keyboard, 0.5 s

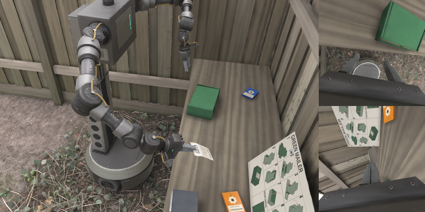R 153 938 812, 90 38 20, -37 92 -8, 0. L 193 986 1558, 19 95 -27, -28 -21 -94, 70. Base. Camera 1948, 0 65 76, 100 -1 0

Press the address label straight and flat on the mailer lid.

R> d27 f3 w124 e7 j2 L> d35 f3 s26 k1 e2 j4 x22
